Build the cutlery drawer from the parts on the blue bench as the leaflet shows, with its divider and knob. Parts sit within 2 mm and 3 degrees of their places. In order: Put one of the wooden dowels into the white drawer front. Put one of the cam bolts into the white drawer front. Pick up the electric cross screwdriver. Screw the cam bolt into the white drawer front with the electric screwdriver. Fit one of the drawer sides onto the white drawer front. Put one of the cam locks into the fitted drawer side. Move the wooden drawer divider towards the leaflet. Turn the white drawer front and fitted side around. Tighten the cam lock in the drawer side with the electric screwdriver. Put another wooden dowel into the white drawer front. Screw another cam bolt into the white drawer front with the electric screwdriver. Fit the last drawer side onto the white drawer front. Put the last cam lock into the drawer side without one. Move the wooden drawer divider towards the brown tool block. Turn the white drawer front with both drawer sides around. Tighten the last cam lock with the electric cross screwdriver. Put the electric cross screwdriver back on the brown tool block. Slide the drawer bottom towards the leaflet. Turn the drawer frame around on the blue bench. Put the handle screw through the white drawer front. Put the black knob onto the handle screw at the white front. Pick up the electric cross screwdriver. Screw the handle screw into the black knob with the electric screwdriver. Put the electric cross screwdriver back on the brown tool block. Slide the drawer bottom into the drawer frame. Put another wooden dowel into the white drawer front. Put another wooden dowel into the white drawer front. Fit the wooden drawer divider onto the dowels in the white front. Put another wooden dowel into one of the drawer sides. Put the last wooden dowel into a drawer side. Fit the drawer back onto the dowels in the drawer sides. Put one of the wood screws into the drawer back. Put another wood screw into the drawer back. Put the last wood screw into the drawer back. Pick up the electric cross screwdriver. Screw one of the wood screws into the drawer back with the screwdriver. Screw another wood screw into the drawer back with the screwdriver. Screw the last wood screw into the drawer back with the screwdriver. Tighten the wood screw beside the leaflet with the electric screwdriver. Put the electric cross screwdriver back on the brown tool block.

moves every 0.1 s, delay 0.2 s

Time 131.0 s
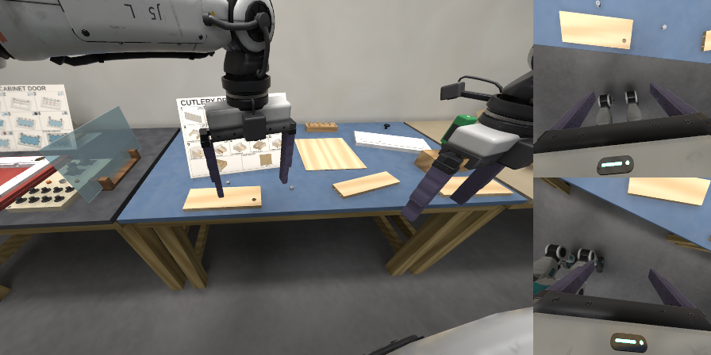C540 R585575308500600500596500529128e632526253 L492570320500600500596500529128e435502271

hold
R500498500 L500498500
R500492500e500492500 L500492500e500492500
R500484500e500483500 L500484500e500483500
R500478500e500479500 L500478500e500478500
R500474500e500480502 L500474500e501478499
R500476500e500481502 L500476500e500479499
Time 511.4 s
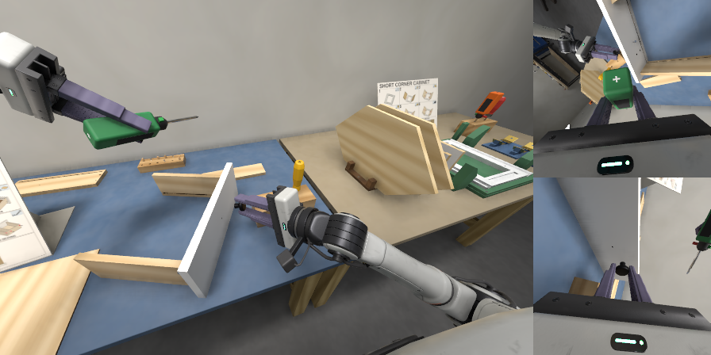C540 R480595327423531557484406530029e592610258 L438544334572565525433555550042e379529248

R492512481497499510500 L499505500532528511500
R496505491499500505500 L496516499520517507500
L492528498512510503500
L489539498511510502500
L487545498513511503500e491523487
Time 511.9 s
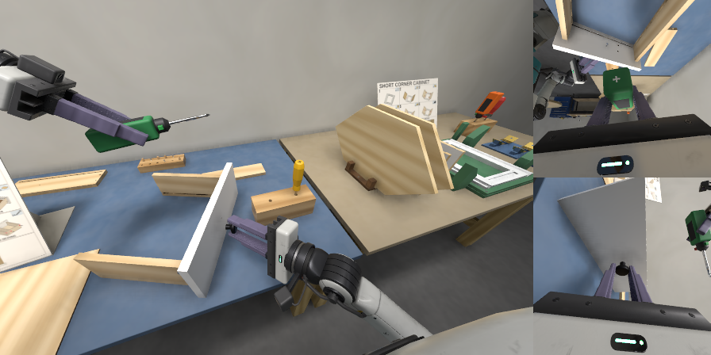C540 R476601318419519555501406534029e588614240 L437549334572564526462506592042e377536247

L487547498513511503500e493521488
L488546498513511503500
L488546498513510503500
R500500500 L487546498513510504500
L487546498514510504500
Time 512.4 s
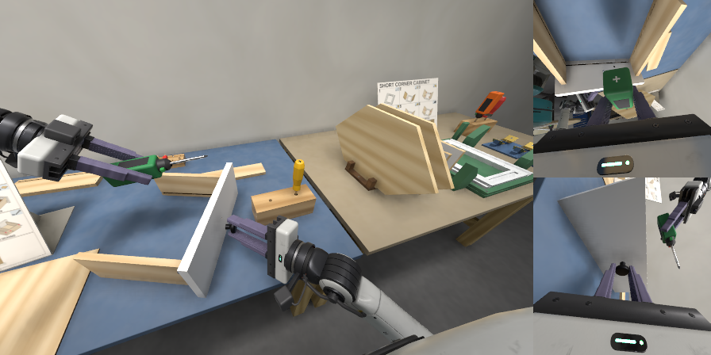C540 R476600318419520555500406534029e588614241 L430574333574562526482482597042e374548241

L488546498514510504500
L488546498513510504500
L489542498512510503500
L492533498510508502500
L495520499506504502500
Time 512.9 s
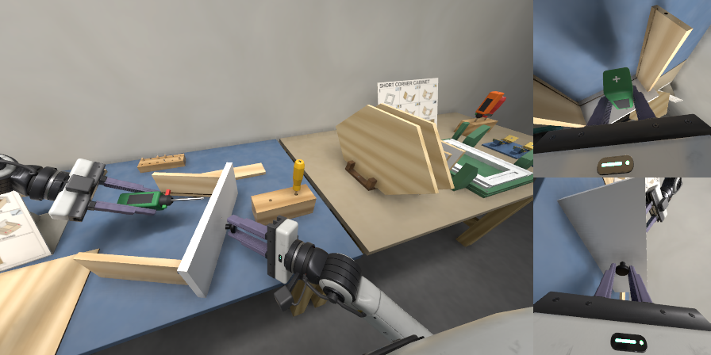C540 R476601318419520555500406534029e588614241 L423600332576560527502457590042e374561239

L497508499
L499501500501501501500
hold
hold
hold
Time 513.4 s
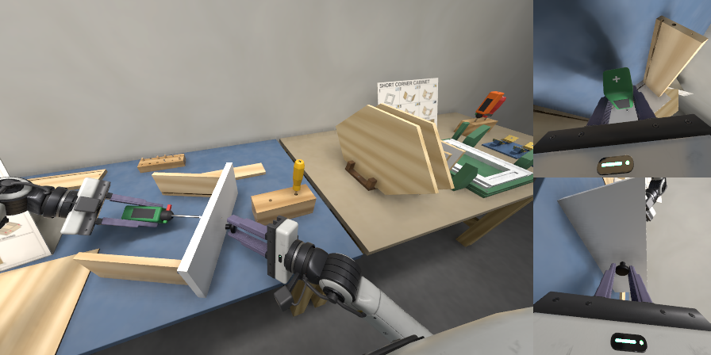C540 R476601318419520555500406534029e588614241 L421608332576559527509450586042e375563239

L500499499
hold
hold
L500499500500500499500
hold
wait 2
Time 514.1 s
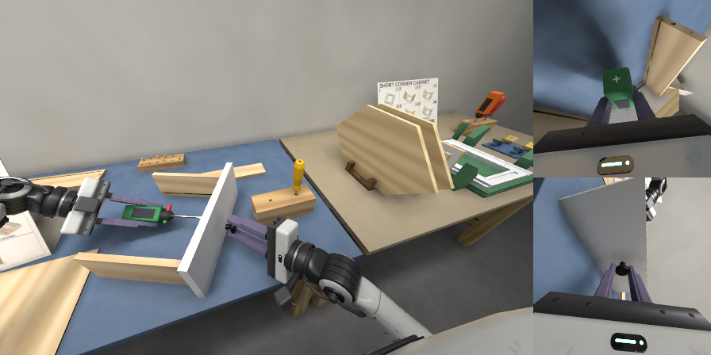C540 R476601318419520555500406534029e588614241 L421608332576559527508450586042e375563239

hold
hold
L500498500
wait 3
R497502506e493502500
R494504513e486505502
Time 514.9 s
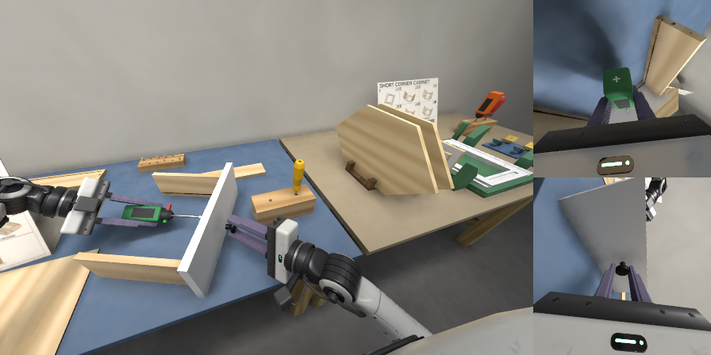C540 R476601318419520555500406534029e588614241 L421608332576559527508450586042e375563239

R493505516e483506504
R493505516e483506503
R494504513e485505502
R495502509e487504501
R496501504e489503498
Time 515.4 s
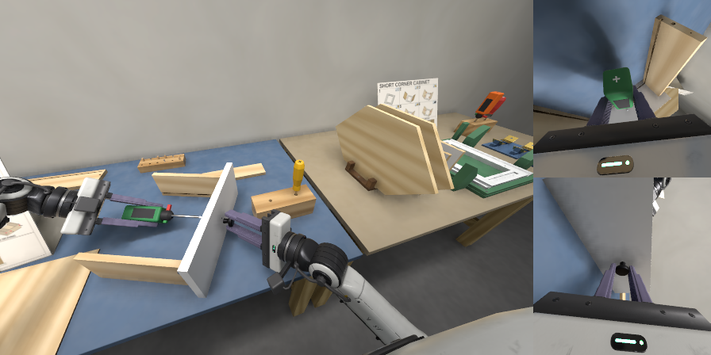C540 R472603326419520555500406534029e580617242 L421608332576559527508450586042e375563239

R496500501e490503496 L500499500
Re494502497
hold
R500500500
hold
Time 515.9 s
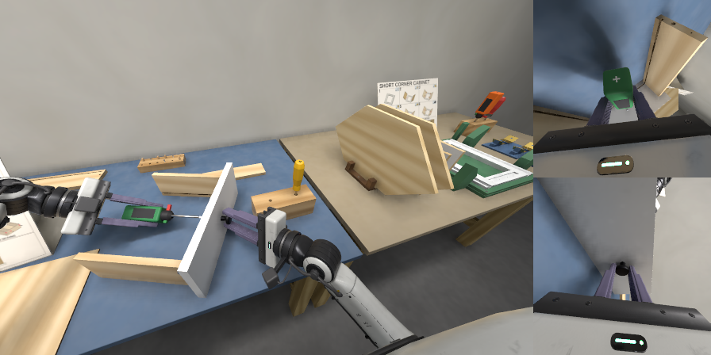C540 R471604327419520555500406534029e576618242 L421608332576559527508450586042e375563239

hold
L508499500
L514500499
L514500499
L509499499
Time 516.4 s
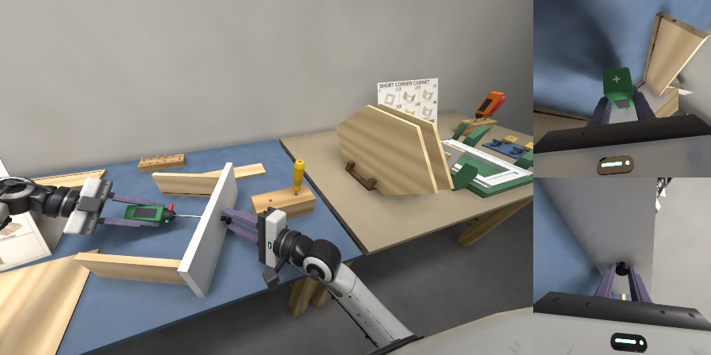C540 R471604327419520555500406534029e576618242 L425608332576559527508450586042e375564238

L506499499
L505499499
R499500500 L504499499
R498500500 L504499499
L505499499
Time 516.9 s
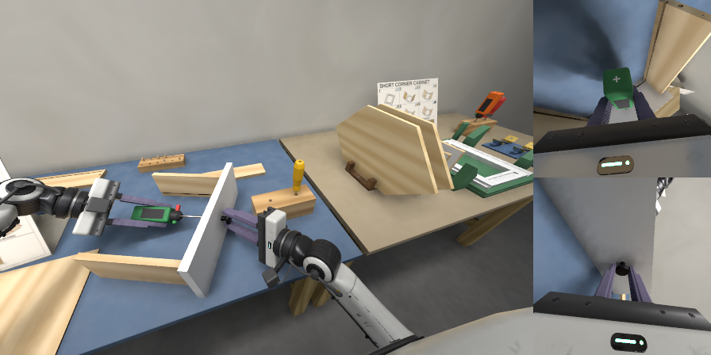C540 R471604327419520555500406534029e576618242 L428608331576559527508450586042e375564238

R497500499 L505499499
hold
hold
hold
hold
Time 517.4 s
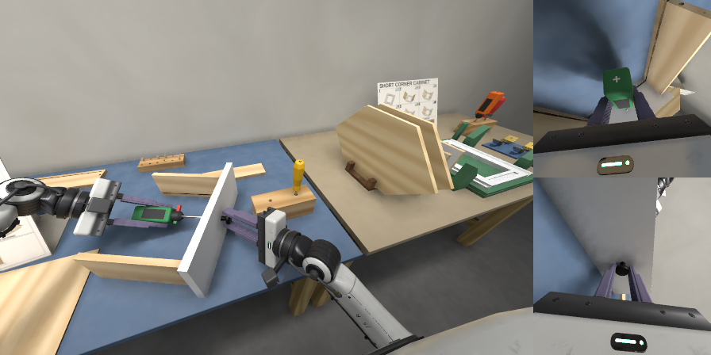C540 R471604327419520555500406534029e576618241 L429608331576559527508450586042e375564238

hold
hold
hold
R495500499499499501500 L506499499500501499500
L508499499
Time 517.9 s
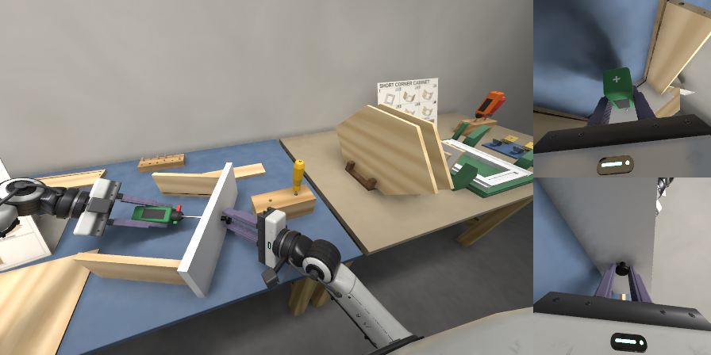C540 R471604327419520555500406534029e576618241 L429608331576559527508450586042e375564238

R494500499
hold
L509499499
hold
hold
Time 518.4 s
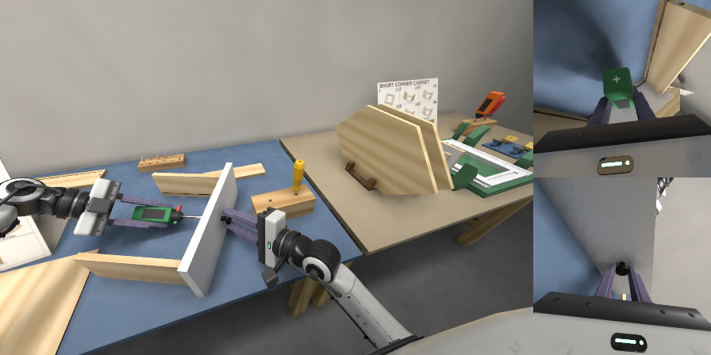C540 R471604327419520555500406534029e576618241 L429608331576559527508450586042e375564238

hold
hold
hold
L509499499
hold
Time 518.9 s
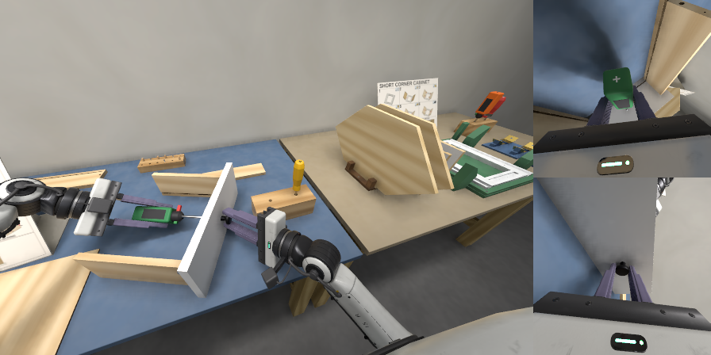C540 R471604327419520555500406534029e576618241 L429608331576559527508450586042e375564238

hold
L509499499
hold
L509499499500502499500
hold
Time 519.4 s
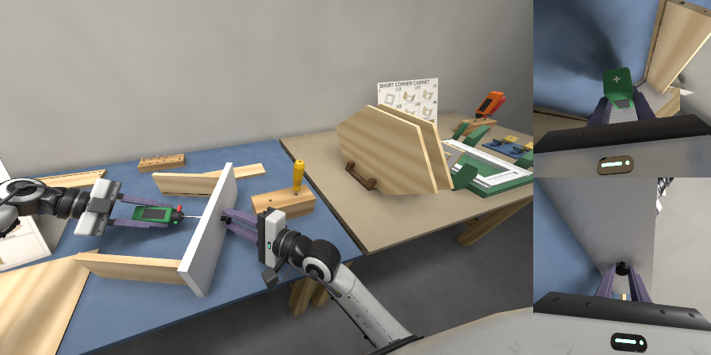C540 R471604327419520555500406534029e576618241 L429608331576559527508450586042e375564238

hold
L510499498
hold
hold
hold
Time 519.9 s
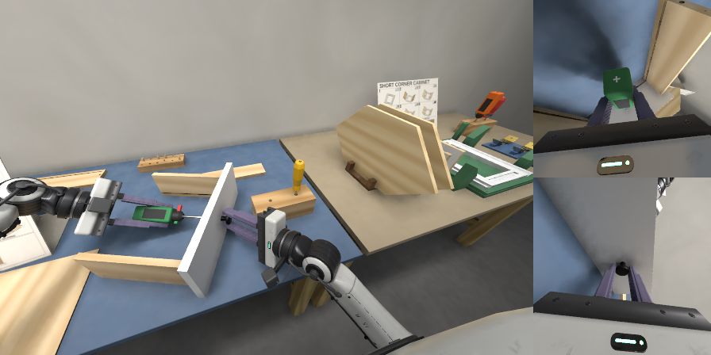C540 R471604327419520555500406534029e576618241 L429608331576559527508450586042e375564238

R493499500
hold
hold
hold
hold
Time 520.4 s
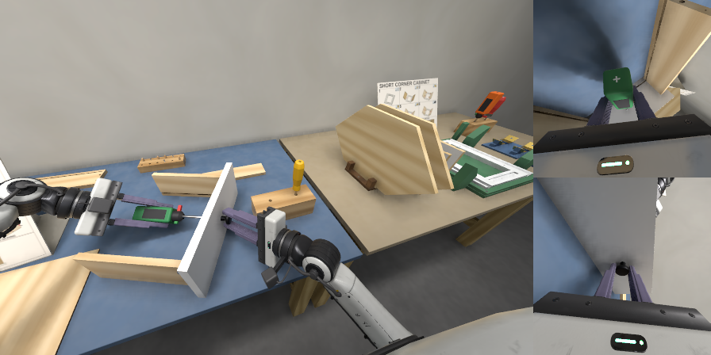C540 R471604327419520555500406534029e576618241 L429608331576559527508450586042e375564238

hold
R493499499 L510499498
hold
R493498498500498501500
L511499498
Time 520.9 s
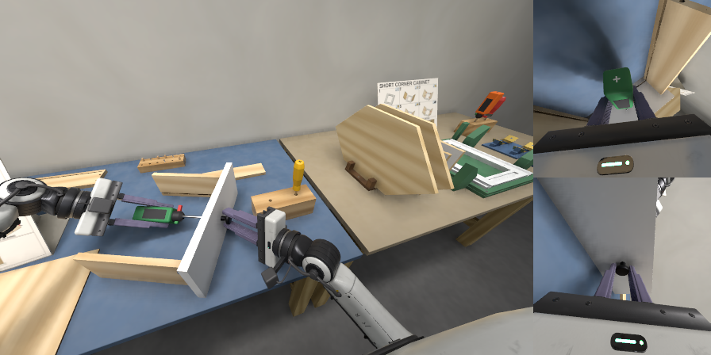C540 R471604327419520555500406534029e576618241 L429608331576559527508450586042e375564237

hold
hold
R493499499
L511499499
hold
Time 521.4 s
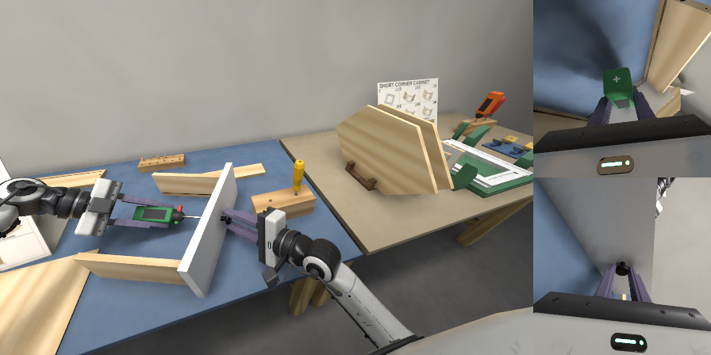C540 R471604327419520555500406534029e576618242 L429608331576559527508450586042e375564237

hold
hold
L511499498
hold
L511499498500502498500
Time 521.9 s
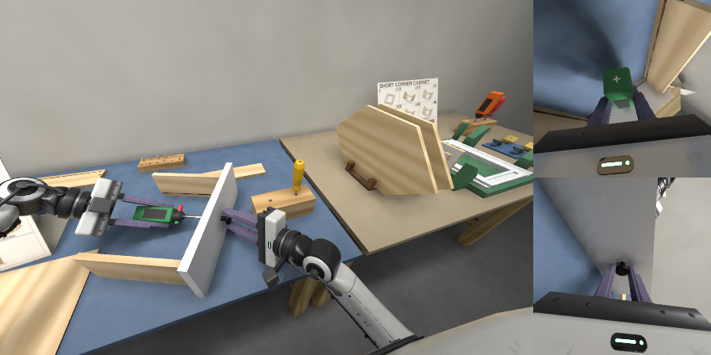C540 R471604327419520555500406534029e576618242 L430608331576559527508450586042e375564237

hold
R492499499 L511499499
hold
L512499498
hold
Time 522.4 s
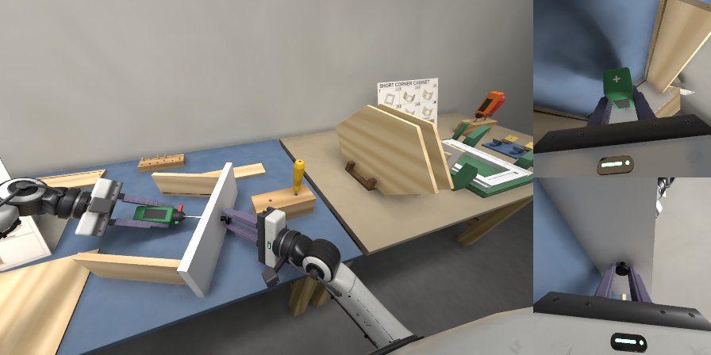C540 R471604327419520555500406534029e576618242 L430608331576559527508450586042e375564238

hold
hold
hold
R492499499500499502500
L513499499
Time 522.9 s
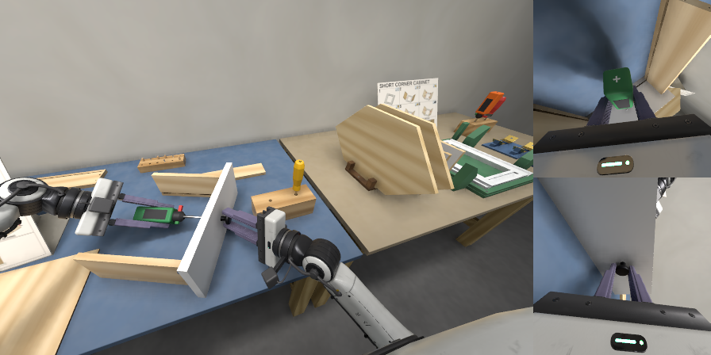C540 R471604327419520555500406534029e576618242 L430608331576559527508451587042e375564238

hold
hold
hold
hold
hold
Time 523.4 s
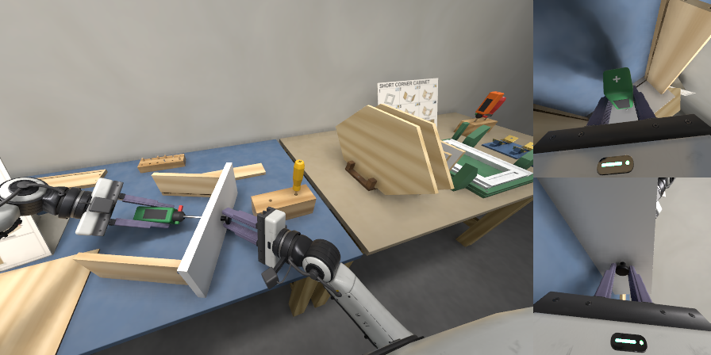C540 R471604327419520555500406534029e576618241 L430608331576559527508451587042e375564238

hold
hold
hold
hold
hold
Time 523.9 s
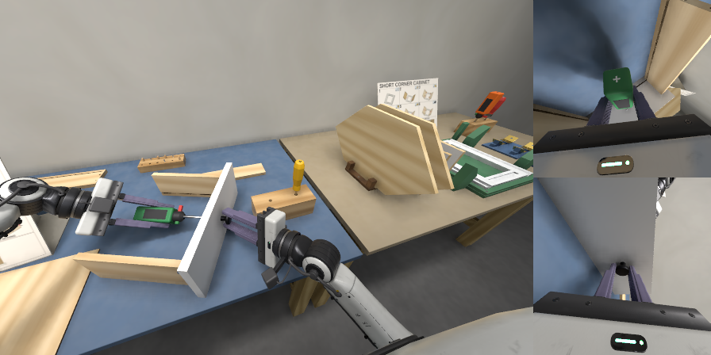C540 R471604327419520555500406534029e576618241 L430608331576559527508451587042e375564238

hold
hold
R495499500 L510499499
R498499500499500501500 L507498499502501499500
R500499500 L504498500501501500500
R501500501500500500500 L501498500501501500500
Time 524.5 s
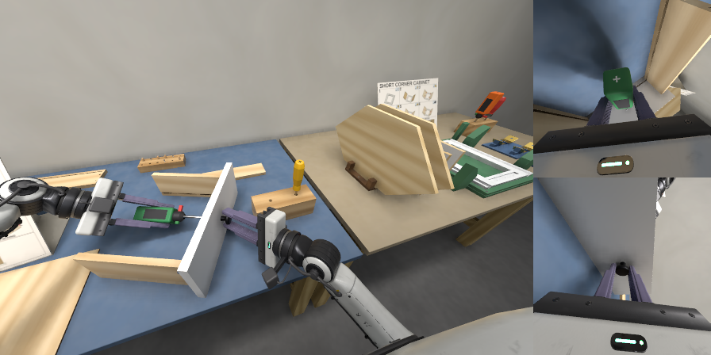C540 R471604327419520555500406534029e576618241 L430608331576559527508450587042e375564237

R501500501 L500499501
hold
L500499500500500500500
R501500501500501500500
hold
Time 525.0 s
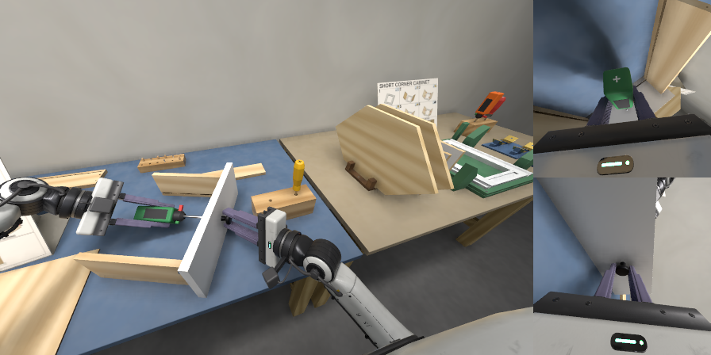C540 R471604327419520555500406534029e576618241 L430608331576559527508450586042e375564238

hold
R501500501500500500523
hold
hold
hold
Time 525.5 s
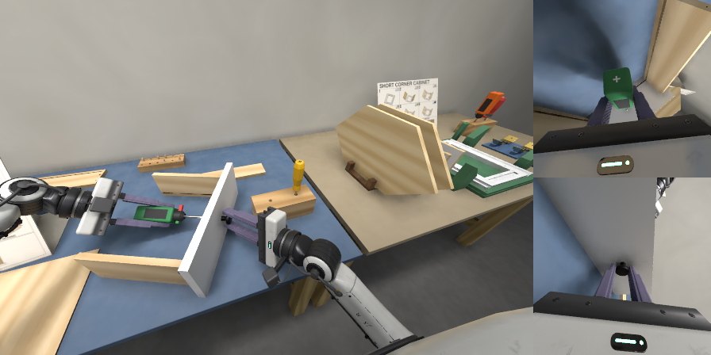C540 R471604327419520555500406535029e576618242 L430608331576559527508450586042e375564238

hold
hold
R502499499
R511498496e513496497
R520496493e524493495
R525490495e527491497
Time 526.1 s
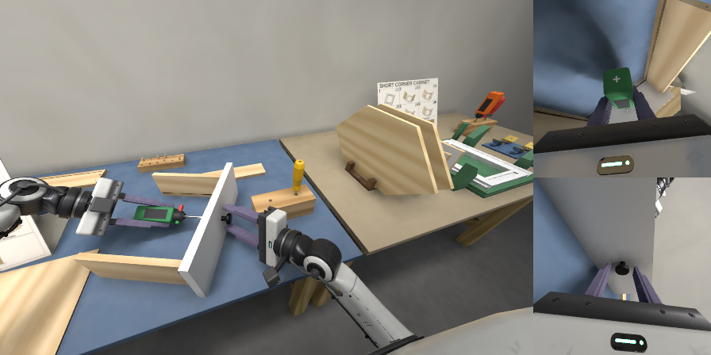C540 R471604327419520555500406534052e576618241 L430608331576559527508450586042e375564238

R527483499e526490502
R528473506e525490512
R529464511e523489521
R529459513e523486526
R529458513e524483527
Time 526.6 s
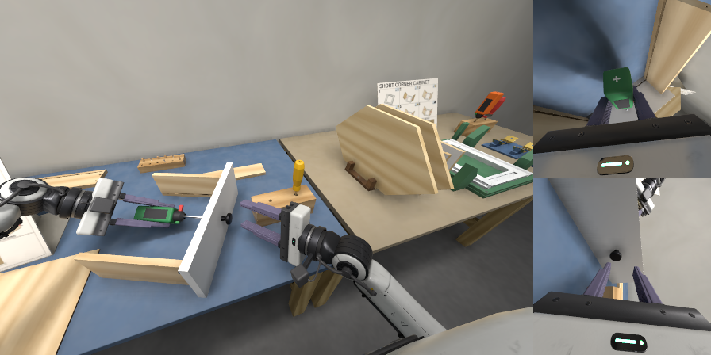C540 R487594327419520555500406535052e592612245 L430608331576559527508450586042e375564238

R529459512e524481527
R529459512e523479525 Le499497500
R529458513e522476523
R529458513e521475521
R529459513e519475519
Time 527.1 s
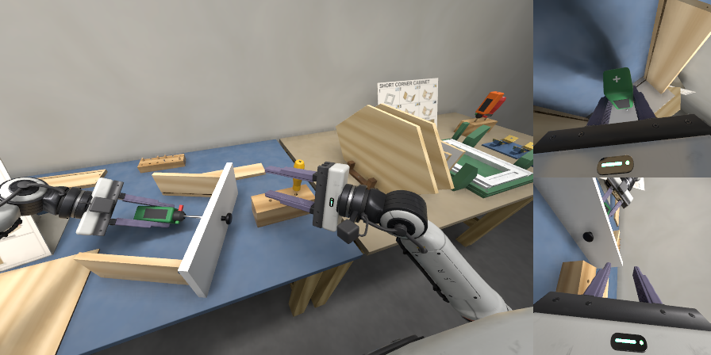C540 R503571333419520555500406535052e606600259 L430608331576559527508450586042e375563238

R528459513e516476518
R529459513e514476517
R529459513
R529459513
R528461513
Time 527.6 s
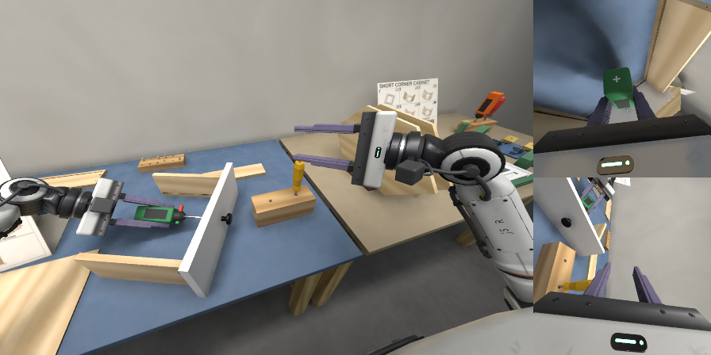C540 R519548340419520555500406535052e615586269 L430608331576559527508450586042e375563238

R526471516
R521485520
R512502519
R504515515
R500513509
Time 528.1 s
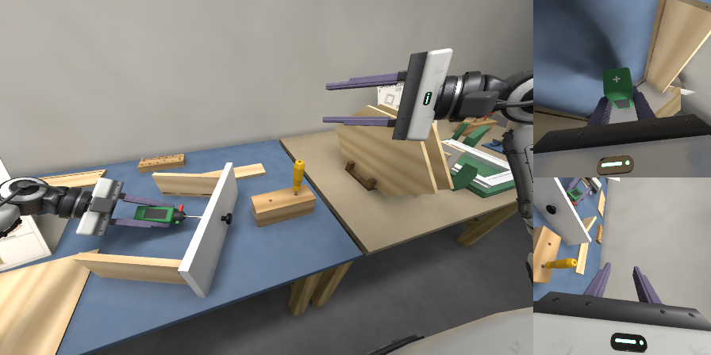C540 R533534349419520555500406535052e618578274 L430608331576559527508450586042e375563238

hold
hold
hold
R501500500 L488496500499499499500
L476490500497498499500
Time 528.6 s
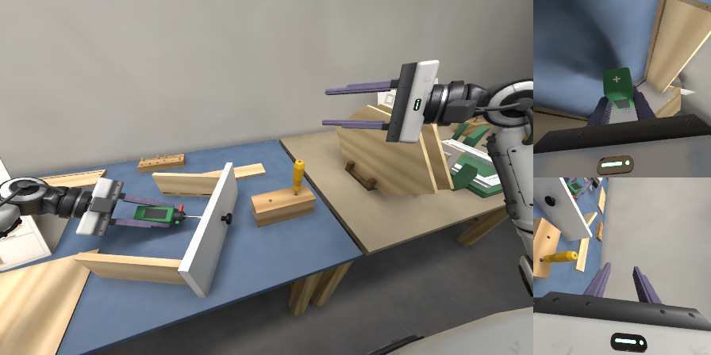C540 R533538352419520555500406535052e617580274 L430608331576559527508450586042e375563238

L474474497493494498500
L479459494488491497500
L484451493486489497500
L489453495486489497500
L505460499486489496500
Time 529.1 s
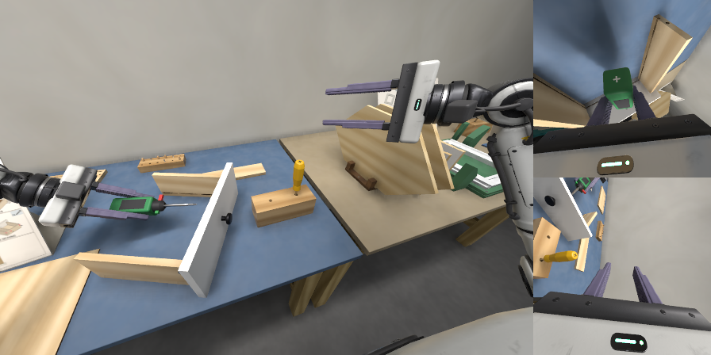C540 R533538352419520555500406535052e617580274 L418592329575561527495465593042e372556236

L524466502486489496500
L539470505486488496500e502482509
L545472507486488496500
L546473507486488496500
L547473507486488496500
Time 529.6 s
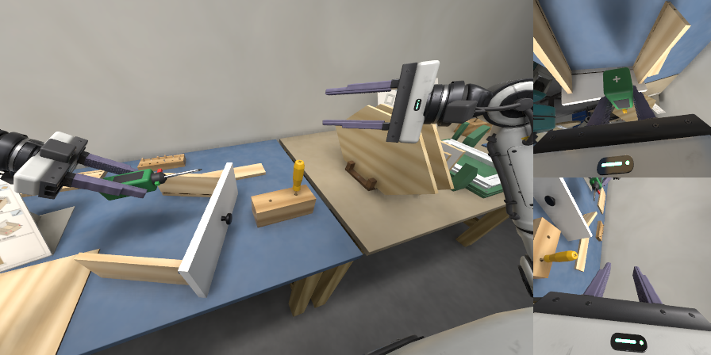C540 R533538352419520555500406535052e617580274 L432574331573563527472492596042e373546240

L547473507486487496500
L546472507486487496500
L546473507487488496500
L544474507487488496500
L537478505489490497500
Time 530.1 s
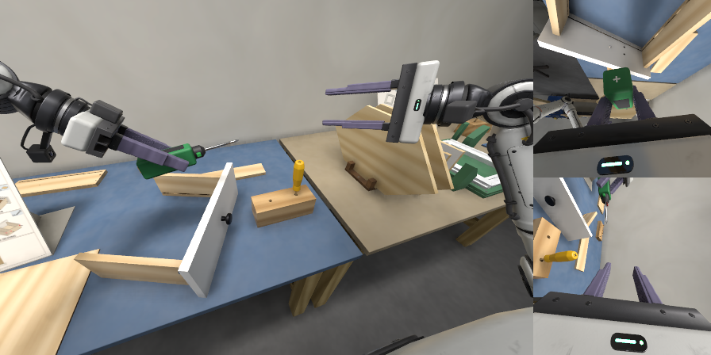C540 R533538352419520555500406535052e617580274 L458559334571566526451519585042e380536251

L527483504490490496500
L514491502481481492500e506486503
L504497501470471488500
L499498500465466486500
L499499500465466486500
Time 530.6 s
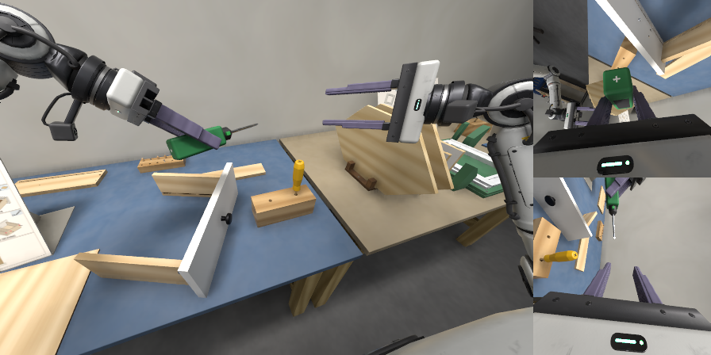C540 R533538352419520555500406535052e617580274 L470552336570567526432551552042e386527257

L499499499465466486500
L500499500464466486500
L500499500464466486500
L500499500464465486500
L499499499464465486500e502484495
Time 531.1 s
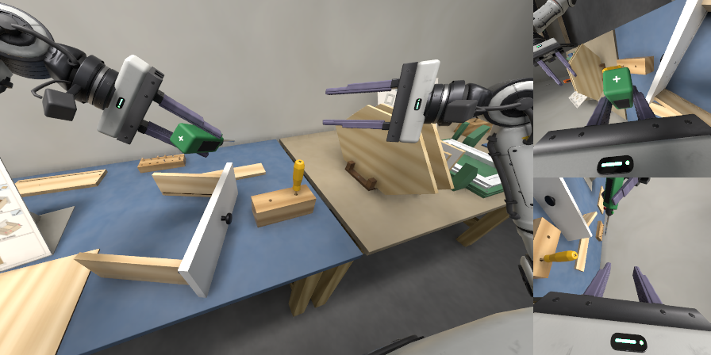C540 R533538352419520555500406535052e617580274 L470552336570566526445574461042e386522255

L501497500466468487500
L512492502476477492500
R500500500 L525486504487486496500
L536479505490489497500
L542475506488488497500
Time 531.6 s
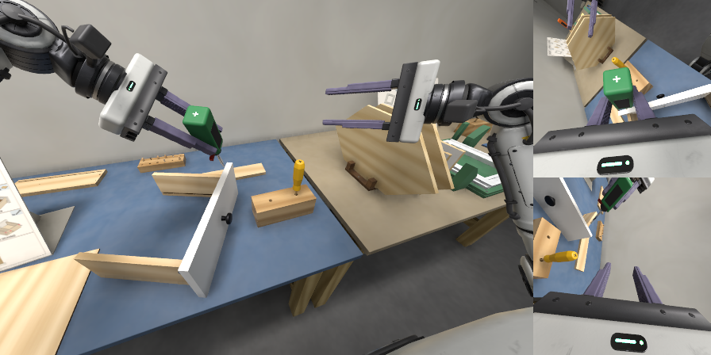C540 R533538352419520555500406535052e617580274 L476549337569567527489546412042e391513255

L544476507487488497500
L542483506488488496500
L533502506488487496500
L524523506488487496500
L518539506488487496500
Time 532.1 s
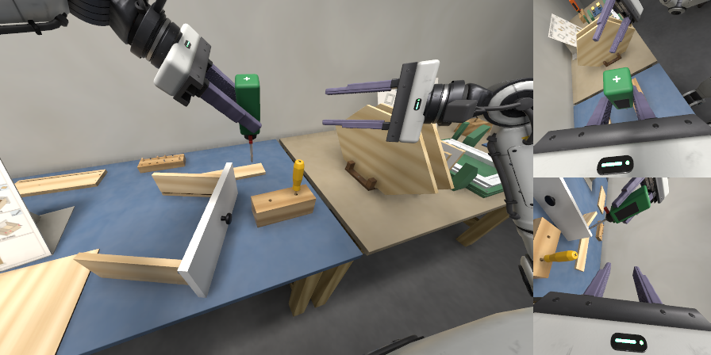C540 R533538352419520555500406535052e617580274 L498541340567570526513523404042e408503263

L515546506488487497500
L511539505490489497500
L508529503493493498500
L504515501497496499500
hold
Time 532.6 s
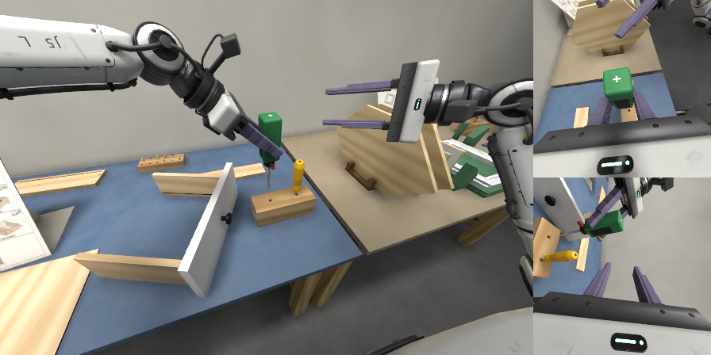C540 R533538352419520555500406535052e617580274 L506562343565571526534503406042e414508268

L499498500500500500500
hold
hold
hold
hold
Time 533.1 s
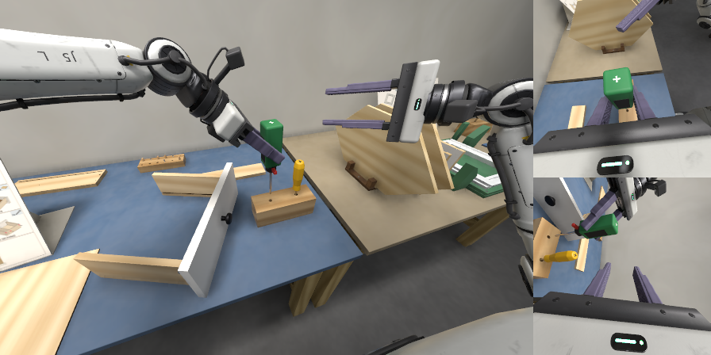C540 R533538352419520555500406535052e617580274 L506563343565571526535502406042e414508268

L500507499
L500515499
L500516500499500500500
L500512500
L500509499
L500507499
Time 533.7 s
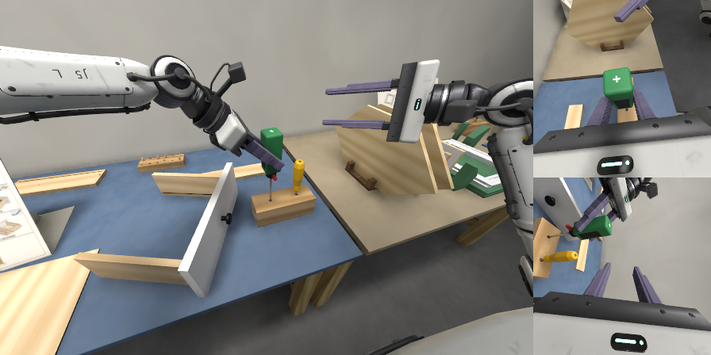C540 R533538352419520555500406535052e617580274 L506570343565572525535501406042e414510270

L499504500
hold
hold
hold
L500507500
L500516500
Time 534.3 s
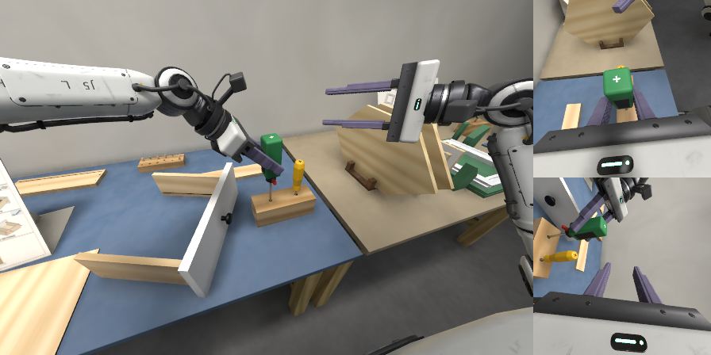C540 R533538352419520555500406535052e617580274 L506572343565572525535501406042e413511270

L500521499
L500520500
L500518499
L500514499
L500510500
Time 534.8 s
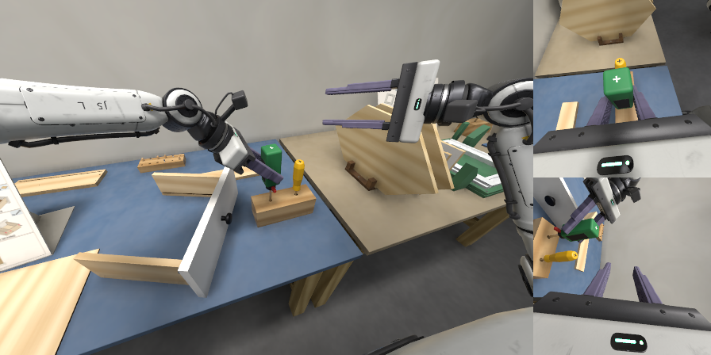C540 R533538352419520555500406535052e617580274 L506581343565572525535501406042e413516272

L500507500
hold
hold
hold
L500500500500500500530
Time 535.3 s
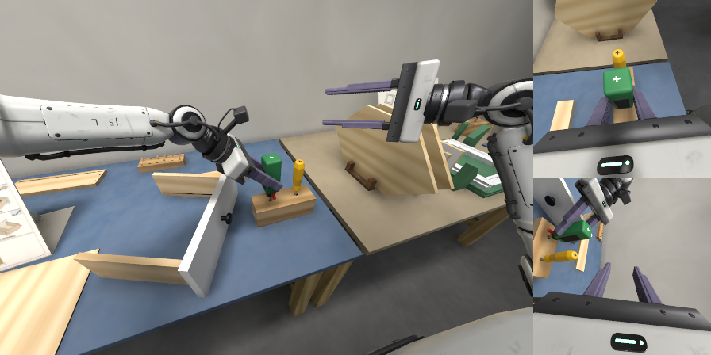C540 R533538352419520555500406535052e617580274 L506586343565572525535501406042e413518273

hold
hold
hold
hold
hold
L495496498
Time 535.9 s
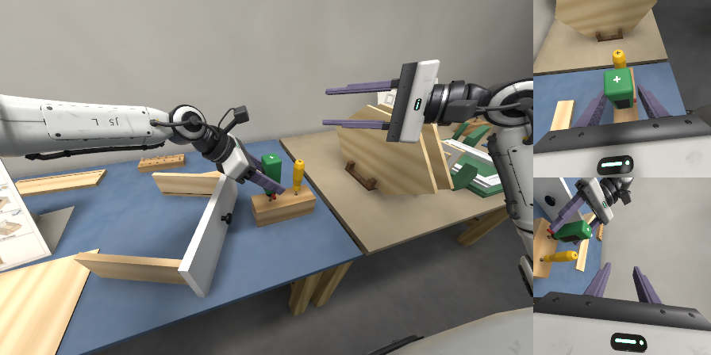C540 R533538352419520555500406535052e617580274 L506586343565572525535501406072e413518273

L488487495
L483479493
L480477491
L475480491499499500464
L469485493498498500500
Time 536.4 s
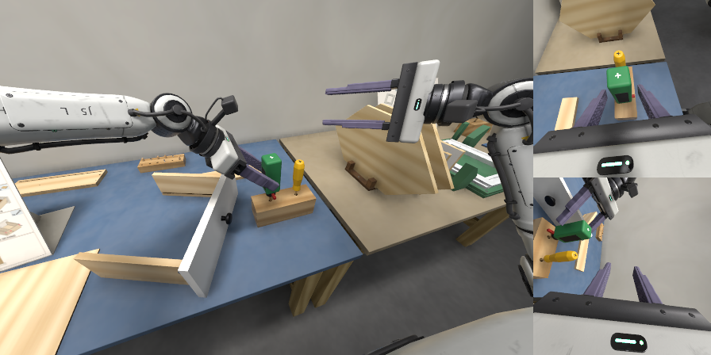C540 R533538352419520555500406535052e617580274 L499578340565572525535501406072e407513268

L461491494496497501500
L452497494493495502500
L447500492492494501500
L446500490492494500500
L446499487492494499500
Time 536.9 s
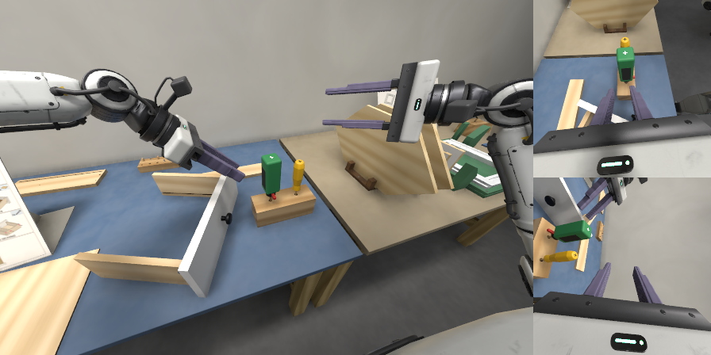C540 R533538352419520555500406535052e617580274 L476574337562575524543494410036e394511258

L447499485492493498500
L449499482491493497500
L451498479490493495500
L452498477490492493500
L454498474491492491500
